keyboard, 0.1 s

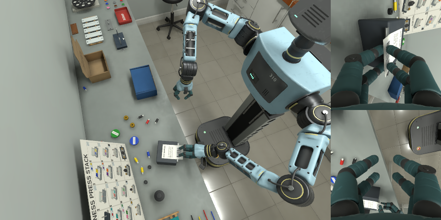R 81 853 527, -8 100 -3, 99 8 8, 24, tips 18 -20 131, 19 20 131, -19 20 131, -19 -20 132. L 73 941 218, -88 47 7, -47 -88 4, 0, tips 18 8 131, 19 -8 131, -19 -6 131, -19 9 131. Base. Camera 1883, -2 89 45, 100 2 0

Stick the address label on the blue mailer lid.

L> d3 r5 thumb 0 -2 -1 index 0 4 -1 middle 0 4 -2 ring 0 -4 -2
